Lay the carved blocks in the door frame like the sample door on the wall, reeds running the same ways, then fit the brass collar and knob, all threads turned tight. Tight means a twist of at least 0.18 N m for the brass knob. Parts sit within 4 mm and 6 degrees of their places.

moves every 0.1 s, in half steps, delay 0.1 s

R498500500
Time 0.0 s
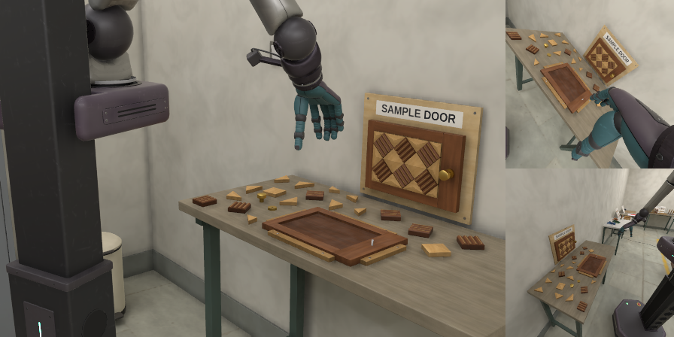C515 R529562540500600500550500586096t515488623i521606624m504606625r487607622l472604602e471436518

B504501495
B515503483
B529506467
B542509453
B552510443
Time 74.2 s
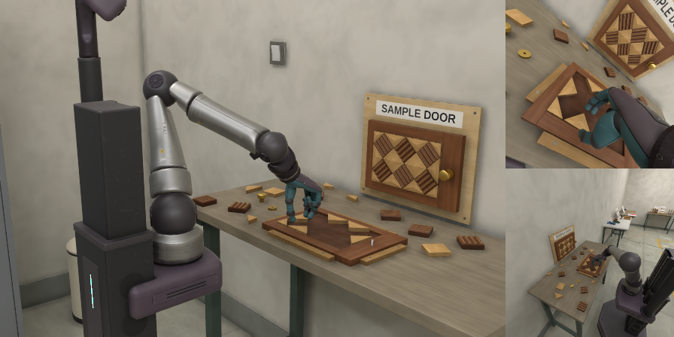C515 R531630612500600500579500562039t515520624i524574625m506573625r490540566l478539560e439548632

R504482544502516500500t500501500i500499500m501500500r500501500l501500500e469562557
R503484578502528498500t500506499i500497499m500497499r500500499l501500499
R488490610502540498500t500501500i500499500m500499500r500500501l500500501
R458496633502550496500t500507499i500496499m500496499r500500499l500500499e354646554
R420500632502556496500t501511498i500495499m500495499r500500497l500500497e324672531
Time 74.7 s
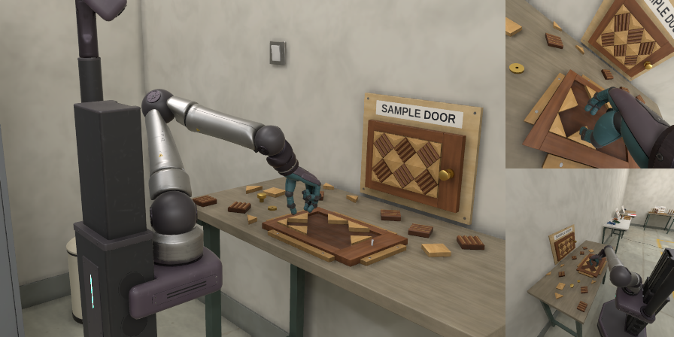C515 R532627623500600500586500551031t515525624i523571625m506571625r490540565l479539559e432563645

R379506600501556494500t500498501i500500501m500500501r500500501l500500501e309688494
R357510560503550494500i500502501m500502501l500500501e315682457
R359520517504542496500r500500502e339662435
R379524493504534498500e377630427
R414522484502524500500e418598443
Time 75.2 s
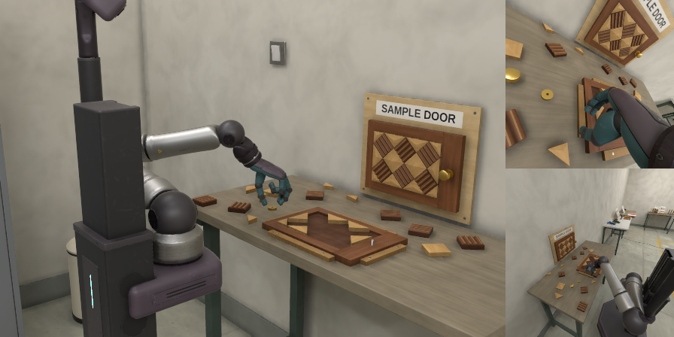C515 R510629642504600500598496519031t515524625i524570625m506570625r490540566l479539559e397598645

R445518487500516500500t500499500e450560457
R471512493e478534478
hold
hold
hold
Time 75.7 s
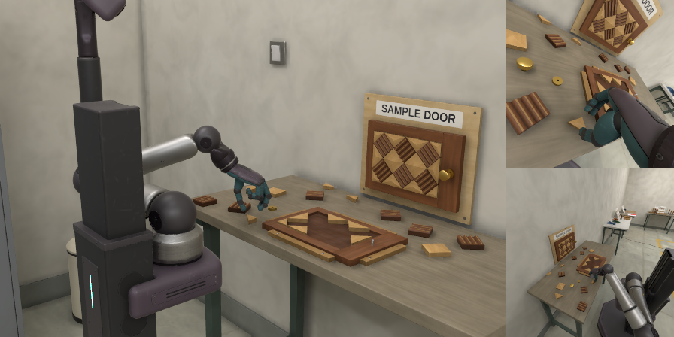C515 R498632641505600500600495507032t515523625i524571625m506571625r490540566l478539559e385611637

hold
R500516498
R502530498t500504500i500496500m500496500
R502540498t500506499i500498500m500498500
R502538498t500503500i500497500m500497500
R500528498t500506499i500497499m500498499
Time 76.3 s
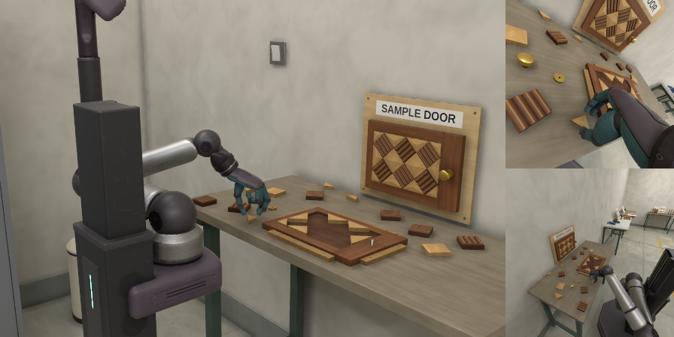C515 R498636641504600500600496507027t515526624i524568625m506568625r490540566l478539559e385613636

R500518500t500503500i500495500m500495500
Rt500504500
Ri500497500m500496500
Rt500501500i500499500m500499500
Rt501507498i500497499m500497499r500500499l500500499
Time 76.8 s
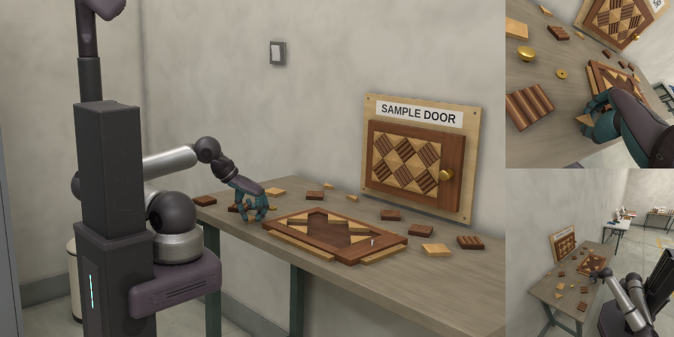C515 R498640641505600500600495507019t515530624i524564625m506564625r490540566l478539559e384615636

Rt501513496i499495498m500495498r500500497l501500497
R500496498t501515495i499493498m500494497
R502476498i499492498m500492497r500500497
R504454500r500500497l501500498e509476509
R519444506502492500500l500500498e522458522
